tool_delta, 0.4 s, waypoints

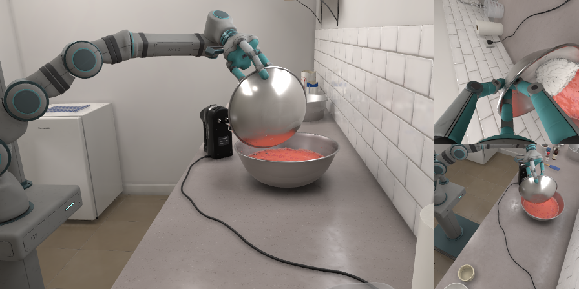R 125 122 1041, 43 53 -73, 19 74 64, 0, tips 0 -12 178, 7 4 178, -6 5 178. Camera 451, -1 28 96, 100 5 0

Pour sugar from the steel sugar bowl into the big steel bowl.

R505490519483505506517t500523486i473485479m525483479
